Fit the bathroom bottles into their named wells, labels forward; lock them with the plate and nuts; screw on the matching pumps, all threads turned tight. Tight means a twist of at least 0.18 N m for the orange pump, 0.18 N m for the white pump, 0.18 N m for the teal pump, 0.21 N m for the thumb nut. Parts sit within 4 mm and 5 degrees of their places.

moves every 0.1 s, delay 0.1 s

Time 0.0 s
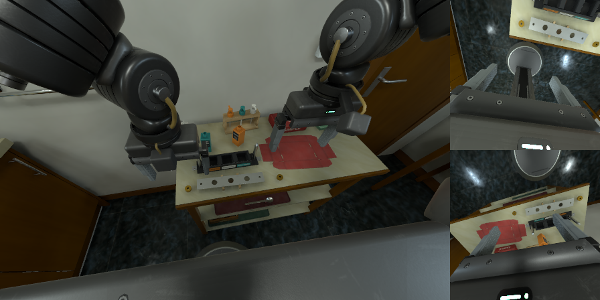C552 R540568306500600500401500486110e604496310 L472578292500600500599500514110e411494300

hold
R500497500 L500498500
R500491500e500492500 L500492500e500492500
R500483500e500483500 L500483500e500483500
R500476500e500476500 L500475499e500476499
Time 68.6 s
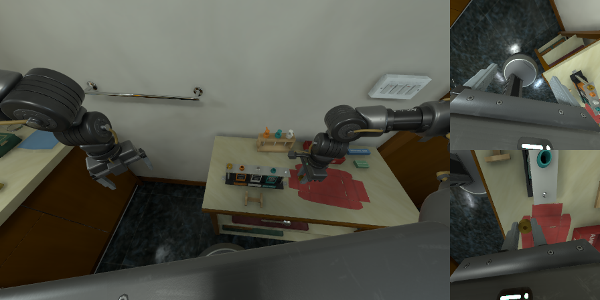C552 R577643325500600500494500600025e630549311 L422612309500600500581500559110e370518289

R486500527500452500500
R487500525501454500500
R490500520501464500500
R493499513500475500500e490494508
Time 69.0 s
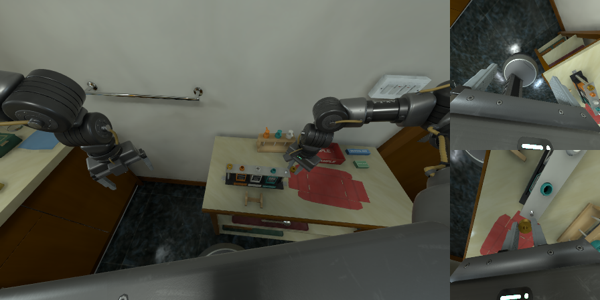C552 R572643336500600500434500576025e623548317 L422613309500600500581500559110e370519289

R496499506500487500500e493494505
R499499502e496498502
hold
hold
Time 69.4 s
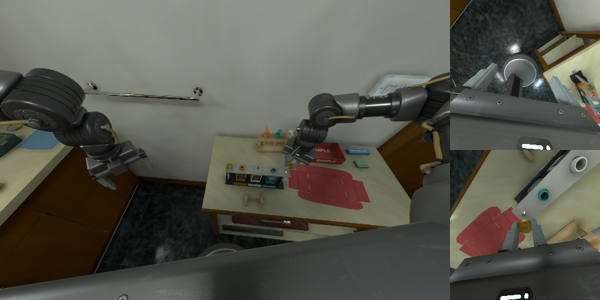C552 R570643339500600501419500558025e620547320 L422612309500600500581500559110e370518289

hold
R500500500
R499501499
R498502498
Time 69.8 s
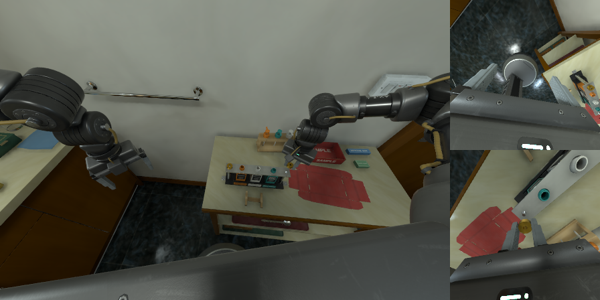C552 R570643339500600501419500559025e620547320 L422612309500600500581500559110e370518289

R498503497
R498504496
R498505496
R498505497
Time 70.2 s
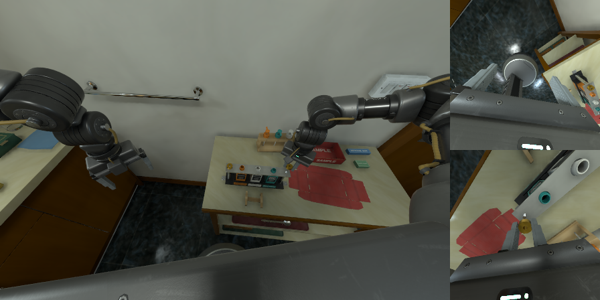C552 R569644338500600501419500559025e620547320 L422612309500600500581500559110e370518289

R498504497
R498504497
R499505497
R500506499
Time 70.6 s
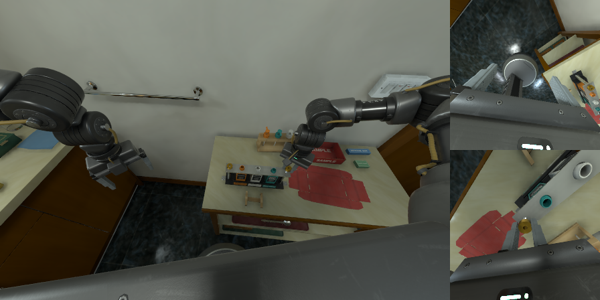C552 R568646337500600501419500559025e619549320 L422612309500600500581500559110e370518289

R500506500
R500505500
R500506499
R500508499
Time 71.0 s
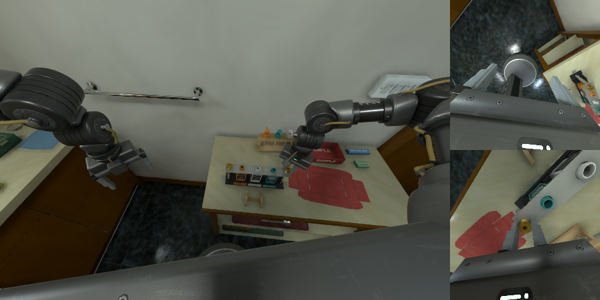C552 R568648337500600501419500559025e619550321 L422612309500600500581500559110e370518289

R500500500
hold
hold
hold
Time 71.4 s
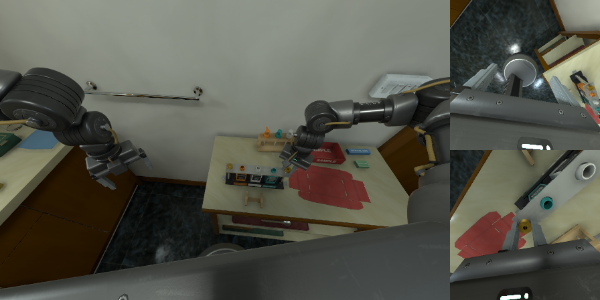C552 R568648336500600500419500559025e619550320 L422612309500600500581500559110e370518289

hold
hold
hold
R500502499
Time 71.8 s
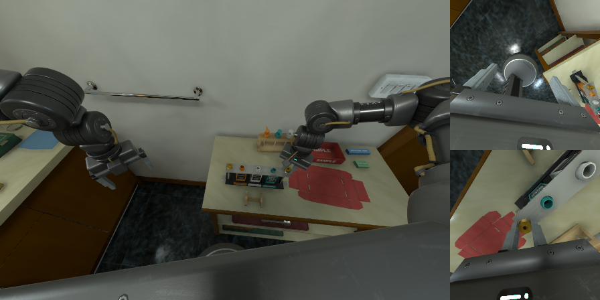C552 R568647337500600501419500559025e619550320 L422612309500600500581500559110e370518289

hold
R500503500
R500502500499500500500
R500502500
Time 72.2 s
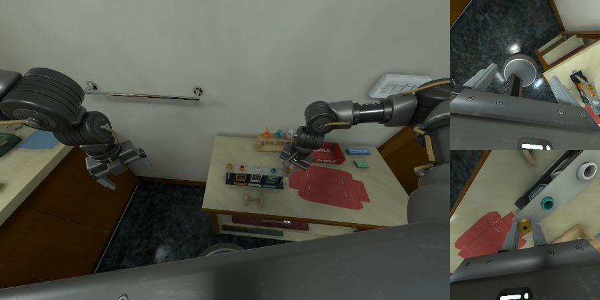C552 R568648337500600501419500559025e619550321 L422612309500600500581500559110e370518289

R500502500
R500502500
R500502500
R500503500
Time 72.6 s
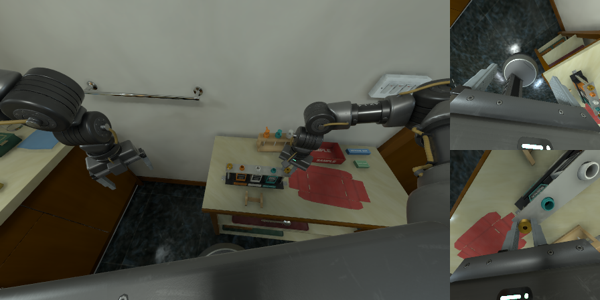C552 R568649337500600500419500559025e619551321 L422612309500600500581500559110e370518289

R501503500
R501503500
hold
hold
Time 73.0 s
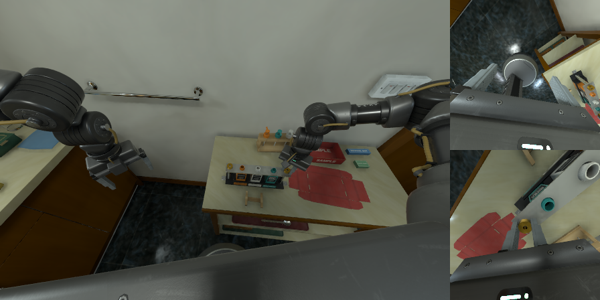C552 R568650337500600500419500559025e619551321 L422612309500600500581500559110e370518289

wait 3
R501503499
hold
R500503500
hold
R500503501
R501502501
hold
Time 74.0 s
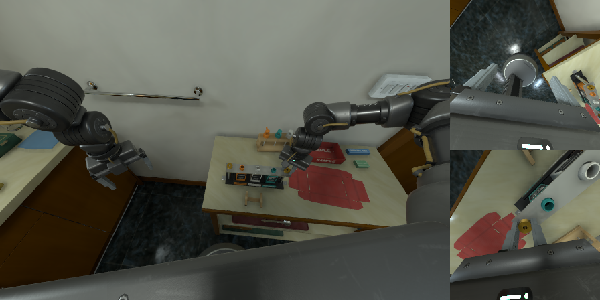C552 R568649337500600500419500558025e619551321 L422612309500600500581500559110e370518289

R501503501
R502503501
R503503501
R503503500
hold
R502503499
R503503499
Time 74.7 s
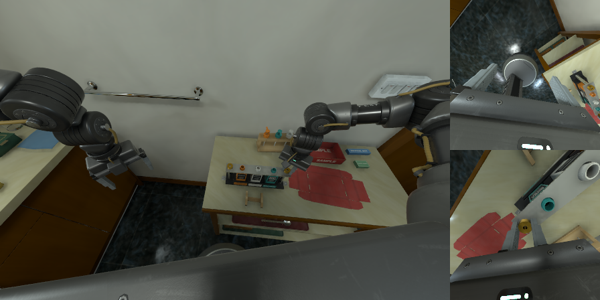C552 R568649337500600500419500558025e620552321 L422612309500600500581500559110e370518289

R502503498
hold
R501503498
R500503497
R500503498
R499503498
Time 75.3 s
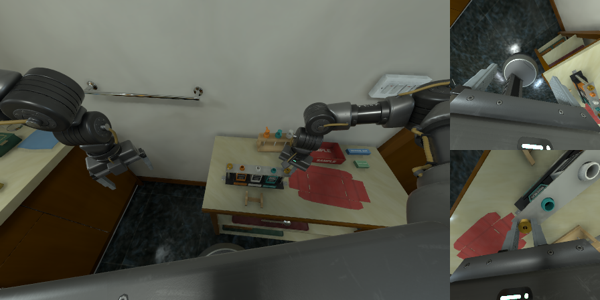C552 R568649337500600500419500559025e619551321 L422612309500600500581500559110e370518289

hold
R498503499
hold
R498503500
R498502501
hold
R499503502
R499503503
R500502503
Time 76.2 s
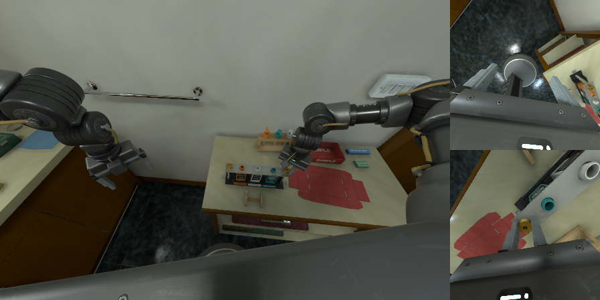C552 R568649337500600500419500559025e618552321 L422612309500600500581500559110e370518289

hold
R501503504
R502503504
R503503503
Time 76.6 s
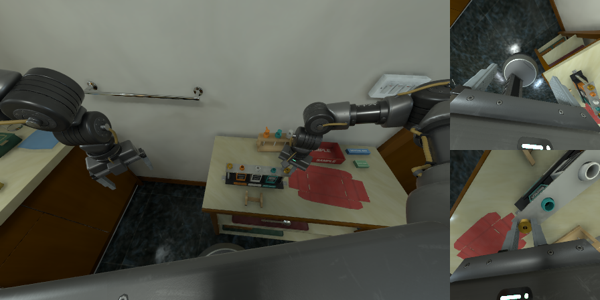C552 R568650337500600500419500558025e619552321 L422612309500600500581500559110e370518290

hold
R504502503
R505503503
R505503502
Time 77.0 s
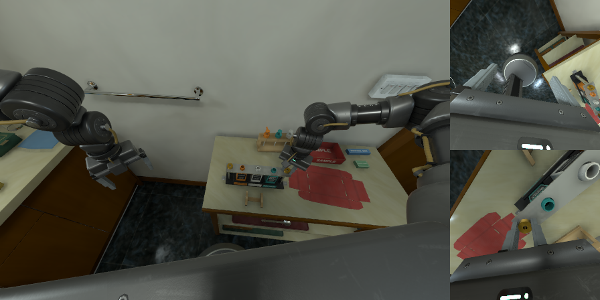C552 R569649337500600500419500558025e620552321 L422612309500600500581500559110e370518290

R504503501
R503503499
R502504499
R501504498
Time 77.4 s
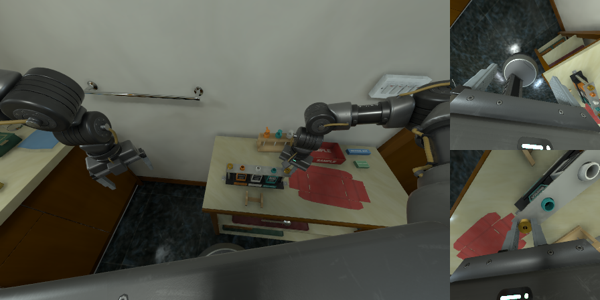C552 R568649337500600500419500558025e620552320 L422612309500600500581500559110e370518289

R500503498
hold
R499503498500499500500
hold
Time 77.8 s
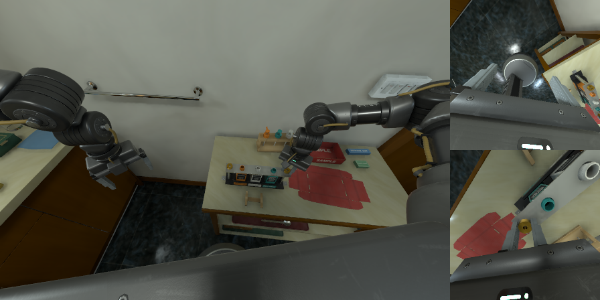C552 R568649337500600500419500559025e619552321 L422612309500600500581500559110e370518289

R500503498
R499503497
R498503496
R497503496
hold
R495502496
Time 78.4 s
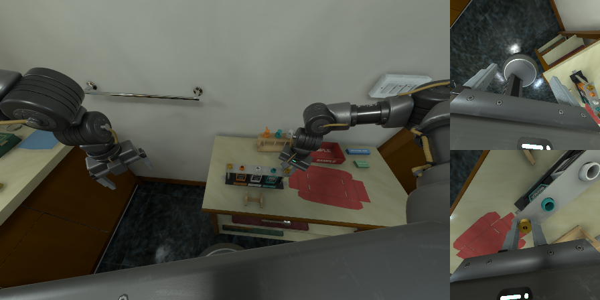C552 R568649336500600501419500558025e619552321 L422612309500600500581500559110e370518289

R496502497
R499499499500500500500
hold
hold
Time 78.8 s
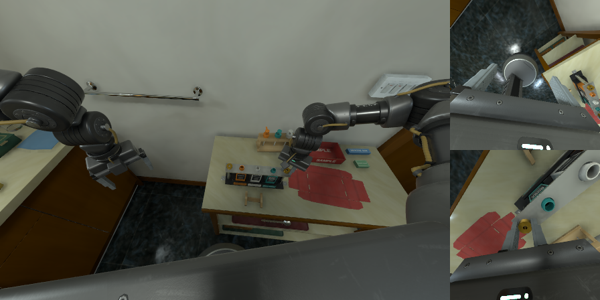C552 R568649336501600501419500558025e618552321 L422612309500600500581500559110e369518289

hold
hold
R499499499500511500500
R499499500500524500500
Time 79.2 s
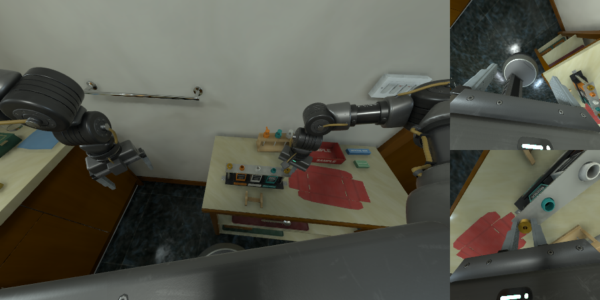C552 R568649337501600501419500558025e618552321 L422612309500600500581500559110e370518289

R499499500500542500500
R499499500500555500500
R499499500500563500500e499501501
R499499500500564500500
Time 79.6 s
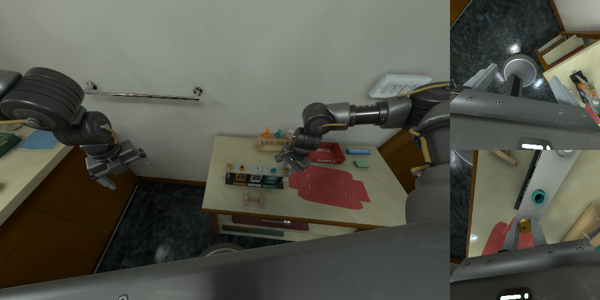C552 R568649337501600501457500590025e619553321 L422612309500600500581500559110e370518289

R499499500500565500500
R499499500500566500500
R499499500500566500500
R499499500500566500500e501504499
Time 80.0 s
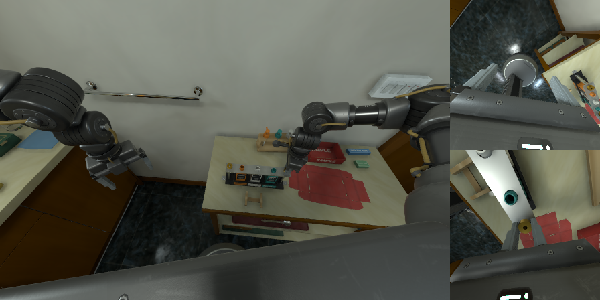C552 R568649337501600500541500591025e619554321 L422612309500600500581500559110e370518289

R500499500500565500500
R500499500500565500500
R500499500500565500500e502504498
R500499500500565500500
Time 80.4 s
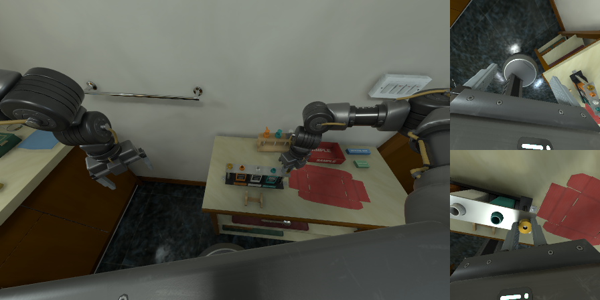C552 R568650337500600499596500526025e620556320 L422612309500600500581500559110e370518289

R500499500500565500500e502495499
R500499500500565500500e499493501
R500499499500564500500
R500499499500565500500
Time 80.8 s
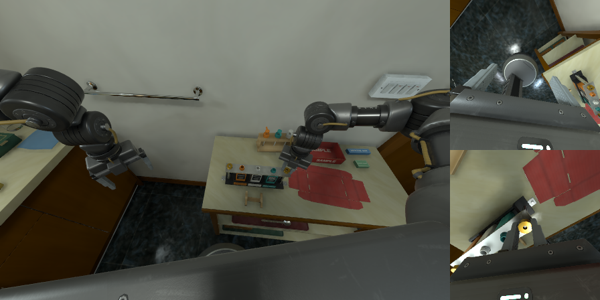C552 R568650337499600499582500442025e620556319 L422612309500600500581500559110e370518289

R500499499500565500500
R499499499500565500500e503501498
R499499499500565500500
R499499499500565500500
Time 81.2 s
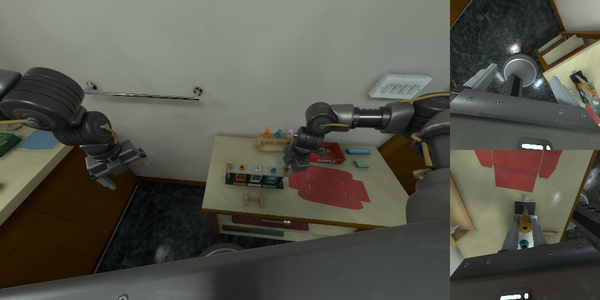C552 R568650337499600500508500400025e621557318 L422612309500600500581500559110e370518289

R499499499500564500500e500500500
R499499499500565500500e498495502
R499499499500566500500
R499499499500563500500e499499501
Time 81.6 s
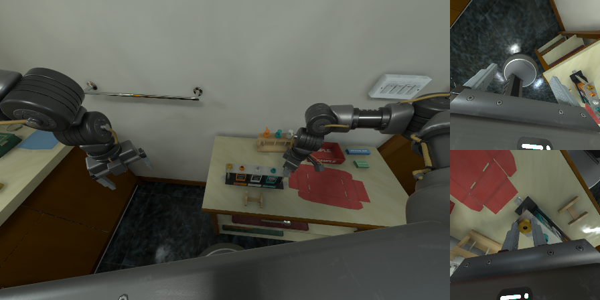C552 R568650337499600501428500430025e621557318 L422612309500600500581500559110e370518289

R499499499500551500500
R499499499500537500500
R499499499500520500500
R499499499500508500500
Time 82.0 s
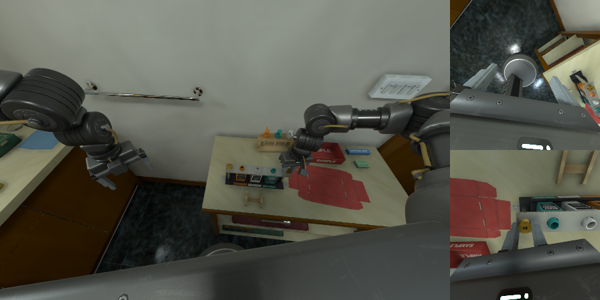C552 R568650336500600501400500494025e621558319 L422612309500600500581500559110e370518289

hold
hold
R499499499500500500511
hold
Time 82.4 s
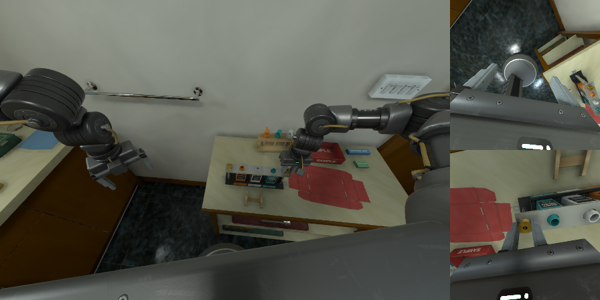C552 R568650336500600501400500501025e621558319 L422612309500600500581500559110e370518289

hold
R500500500500499500500
R501500500500496500500
R501500500500481500500
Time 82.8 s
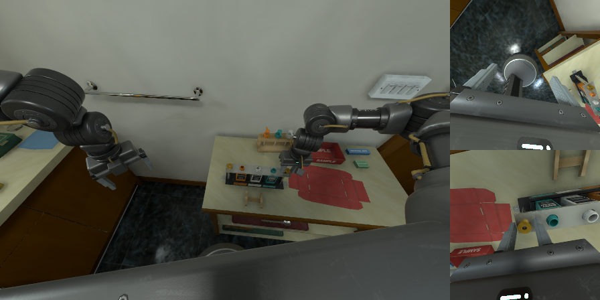C552 R568650336500600502400500501036e621558319 L422612309500600500581500559110e370518289

R501500500500463500500e500497500
R500500501500447500500
R500500501500439500500
R500500500499435500500e499496501
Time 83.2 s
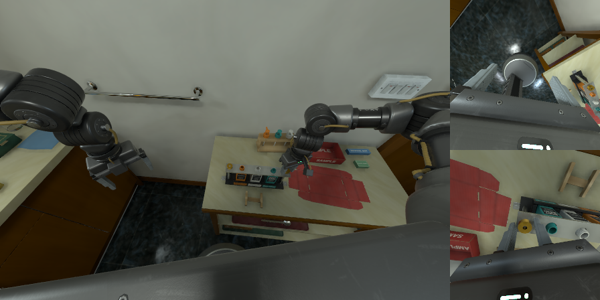C552 R568650337499600501409500460036e621557319 L422612309500600500581500559110e370518289

R501500500500434500500
R500500501500434500500e498494502
R500500501500434500500
R500499501500433500500
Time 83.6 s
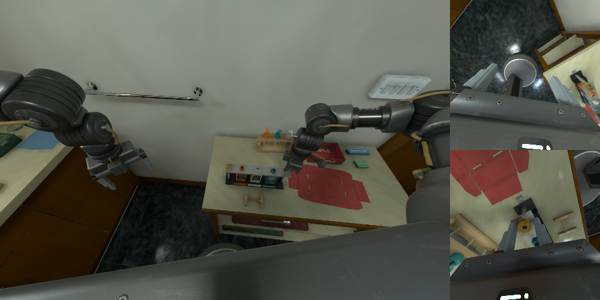C552 R568650337499600500473500404036e621556319 L422613309500600500581500559110e370519289

R500499500500433500500e496495503
R500500500501434500500
R499500500501434500500
R500500499500434500500e496493504
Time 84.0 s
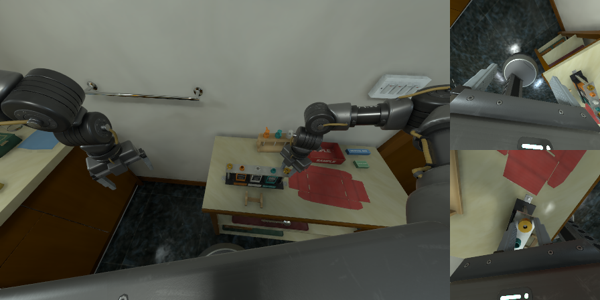C552 R568650337499600499559500419036e620554320 L422612309500600500581500559110e370519289

R499500500500434500500
R499500500501434500500
R499500500501434500500
R500499500500433500500e498495502
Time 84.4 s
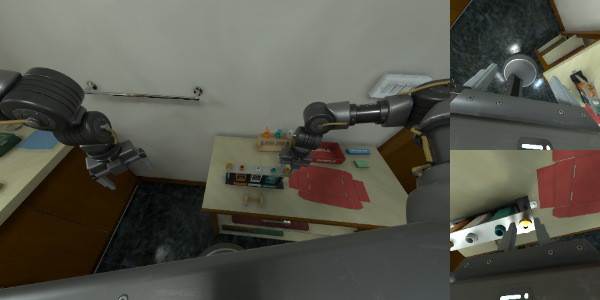C552 R568650337500600499600500495036e619551321 L422612309500600500581500559110e370518289

R501499500500434500500
R500500500500434500500
R500501499500435500500e497494502
R500500500500440500500
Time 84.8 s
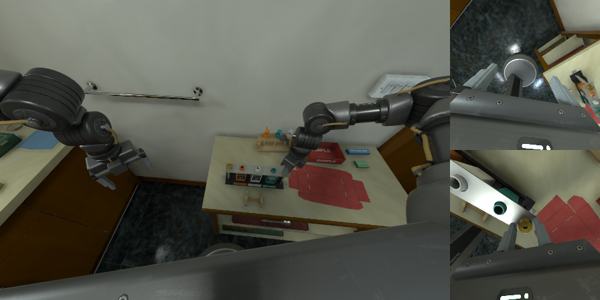C552 R568650337500600500566500575036e618550321 L422612309500600500581500559110e370518289

R500499500500448501476
R500499499500468501500
hold
R500500500500498500500
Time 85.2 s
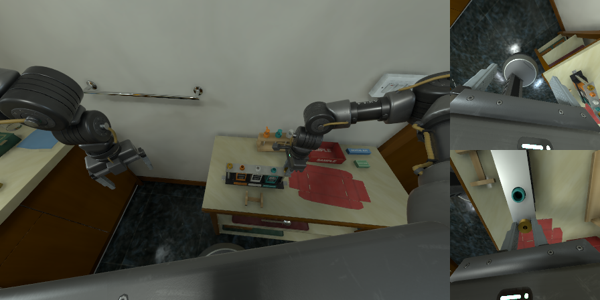C552 R568649337500600500503500600026e618548322 L422611309500600500581500559110e370518289

R500500500500503500500
R500500500500520500500
R500500500500539500500
R500500500500555500500e501503499
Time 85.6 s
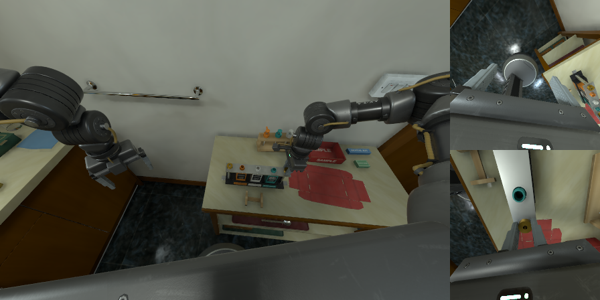C552 R568649337500600500509500600025e618548322 L422612309500600500581500559110e370518289

R500500499500562500500
R500500499500565500500
R500500499500565500500e502505500
R500500499500566500500
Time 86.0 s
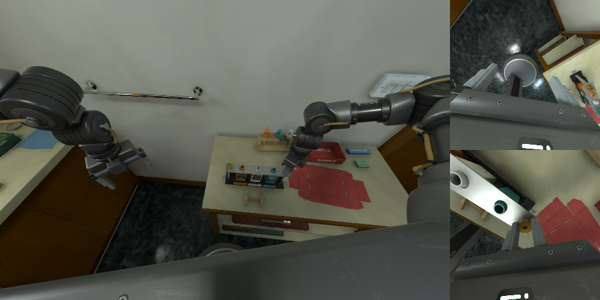C552 R568649337500600500578500563025e618550321 L422612309500600500581500559110e370518289

R500500498500567500500
R499500498500566500500e500505500
R499500498499566500500
R499500498500566500500
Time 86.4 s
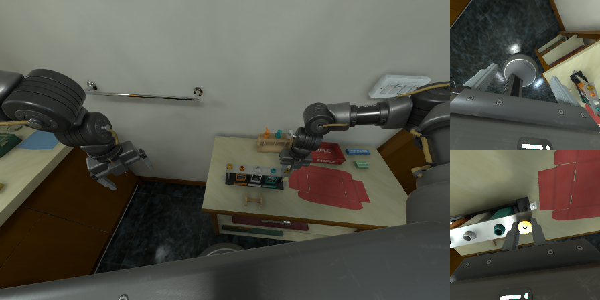C552 R568650337500600500598500479025e619553320 L422613309500600500581500559110e370519289

R498500498500566500500e500504500
R498500499500566500500
R498500499500567501500
R498500499500566501500e501503499
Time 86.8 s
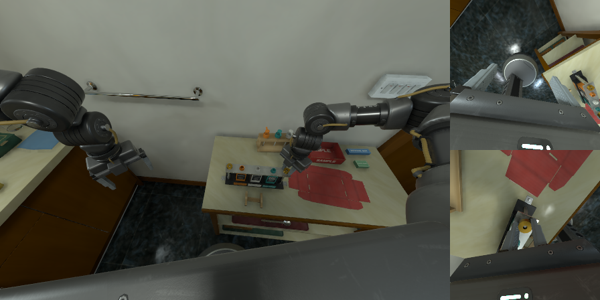C552 R568650337500600500545500410025e619554320 L422612309500600500581500559110e369518289

R498500499500566501500
R498500500500566501500
R498500500500567501500
R498500500500567500500e500503500
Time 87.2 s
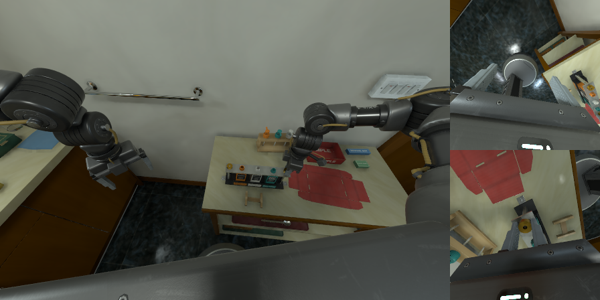C552 R568650337500600500458500409025e620555320 L422612309500600500581500559110e370518289

R498500500500566500500
R498500501500560500500
R498500501500552500500
R499500501501533500500
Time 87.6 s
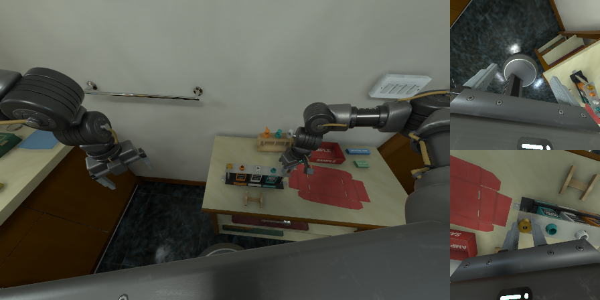C552 R568650337500600500403500474025e620557319 L422612309500600500581500559110e370518289

R499500501501514500500
hold
hold
R499500501500500500511
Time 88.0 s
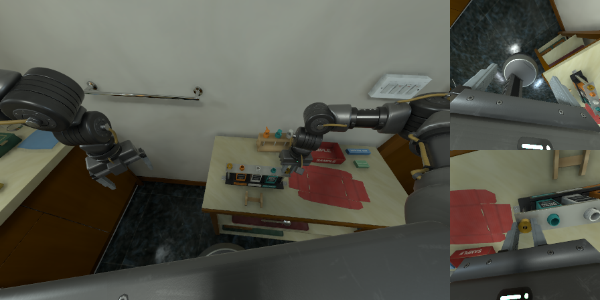C552 R568650337500600500400500504025e621558319 L422612309500600500581500559110e370518289

hold
hold
hold
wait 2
R500500500500496500500
